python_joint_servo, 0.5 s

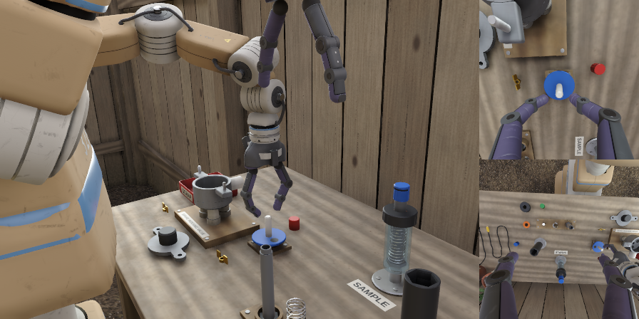R joints 154 14 -123 99 -69 58 77, 343 -178 1215, 0 0 -100, 0 100 0, 126, tips 0 -74 146, 0 74 147. L joints 98 -7 -118 59 -69 21 -22, 453 77 916, 0 0 -100, 100 0 0, 32, tips 0 24 146, 0 -25 147. Torso joints 539. Base. Camera 37 -594 1296, 44 83 -33, 87 -49 -6
right.servo_j([2.693, 0.242, -2.147, 1.721, -1.200, 1.014, 1.347])
right.gripper.move(0.126)
right.move_thumb(0.000, -0.074, 0.146)
right.move_index(0.000, 0.074, 0.147)
left.servo_j([1.712, -0.125, -2.052, 1.022, -1.203, 0.360, -0.387])
left.gripper.move(0.032)
left.move_thumb(0.000, 0.024, 0.146)
left.move_index(0.000, -0.025, 0.147)
torso.move(0.539)
base.move(0.000, 0.000, 0.000)

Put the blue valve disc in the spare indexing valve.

left.servo_j([1.660, -0.121, -2.066, 1.011, -1.163, 0.320, -0.389])
left.gripper.move(0.013)
left.move_thumb(0.000, 0.014, 0.146)
left.move_index(0.000, -0.014, 0.147)
